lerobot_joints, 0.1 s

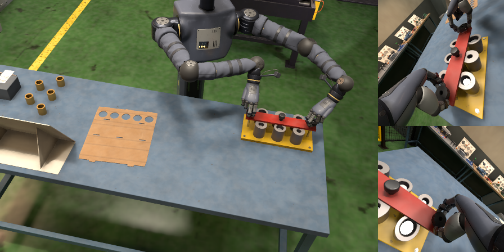R joints 88 -5 -90 87 54 -106 113, 507 105 119, 0 0 -100, 90 -43 0, 31, tips 13 22 124, 25 68 125, 5 68 125, -11 43 56, -22 42 51. L joints 81 47 -72 49 113 -82 -72, 636 365 119, 0 0 -100, -32 95 0, 31, tips 16 -23 124, 25 -69 125, 7 -70 125, -10 -42 56, -22 -42 51. Torso joints 686. Base. Camera 1678 -592 1371, -66 22 -72, 27 96 5
{"right_j1.pos": 88.2, "right_j2.pos": -5.4, "right_j3.pos": -90.4, "right_j4.pos": 86.6, "right_j5.pos": 54.3, "right_j6.pos": -105.9, "right_j7.pos": 112.9, "right_grip.pos": 32, "right_thumb_x.pos": 13.1, "right_thumb_y.pos": 22.2, "right_thumb_z.pos": 124.0, "right_index_x.pos": 24.7, "right_index_y.pos": 68.4, "right_index_z.pos": 125.4, "right_middle_x.pos": 5.5, "right_middle_y.pos": 68.4, "right_middle_z.pos": 125.0, "right_ring_x.pos": -10.6, "right_ring_y.pos": 42.8, "right_ring_z.pos": 55.7, "right_little_x.pos": -22.1, "right_little_y.pos": 42.1, "right_little_z.pos": 50.9, "left_j1.pos": 81.0, "left_j2.pos": 47.0, "left_j3.pos": -72.3, "left_j4.pos": 49.1, "left_j5.pos": 113.2, "left_j6.pos": -81.9, "left_j7.pos": -72.1, "left_grip.pos": 33, "left_thumb_x.pos": 15.9, "left_thumb_y.pos": -23.2, "left_thumb_z.pos": 124.0, "left_index_x.pos": 25.3, "left_index_y.pos": -69.0, "left_index_z.pos": 125.2, "left_middle_x.pos": 6.8, "left_middle_y.pos": -70.0, "left_middle_z.pos": 125.3, "left_ring_x.pos": -10.4, "left_ring_y.pos": -42.0, "left_ring_z.pos": 55.9, "left_little_x.pos": -21.7, "left_little_y.pos": -41.6, "left_little_z.pos": 50.9, "t1.pos": 686.4, "forward.pos": 0.0, "left.pos": 0.0, "turn_left.pos": 0.0}

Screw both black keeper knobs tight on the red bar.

{"right_j1.pos": 88.3, "right_j2.pos": -5.8, "right_j3.pos": -90.3, "right_j4.pos": 86.0, "right_j5.pos": 54.5, "right_j6.pos": -106.1, "right_j7.pos": 112.6, "right_grip.pos": 17, "right_thumb_x.pos": 21.2, "right_thumb_y.pos": 57.4, "right_thumb_z.pos": 110.6, "right_index_x.pos": 21.4, "right_index_y.pos": 49.8, "right_index_z.pos": 118.9, "right_middle_x.pos": 5.3, "right_middle_y.pos": 52.8, "right_middle_z.pos": 118.4, "right_ring_x.pos": -10.8, "right_ring_y.pos": 43.1, "right_ring_z.pos": 55.3, "right_little_x.pos": -21.4, "right_little_y.pos": 41.3, "right_little_z.pos": 51.6, "left_j1.pos": 81.2, "left_j2.pos": 47.0, "left_j3.pos": -72.2, "left_j4.pos": 48.8, "left_j5.pos": 113.2, "left_j6.pos": -82.4, "left_j7.pos": -72.2, "left_grip.pos": 17, "left_thumb_x.pos": 17.9, "left_thumb_y.pos": -56.4, "left_thumb_z.pos": 111.0, "left_index_x.pos": 21.9, "left_index_y.pos": -51.4, "left_index_z.pos": 119.7, "left_middle_x.pos": 5.7, "left_middle_y.pos": -52.8, "left_middle_z.pos": 118.6, "left_ring_x.pos": -10.6, "left_ring_y.pos": -42.3, "left_ring_z.pos": 55.8, "left_little_x.pos": -21.3, "left_little_y.pos": -41.6, "left_little_z.pos": 50.7, "t1.pos": 686.7, "forward.pos": 0.1, "left.pos": 0.0, "turn_left.pos": 0.0}
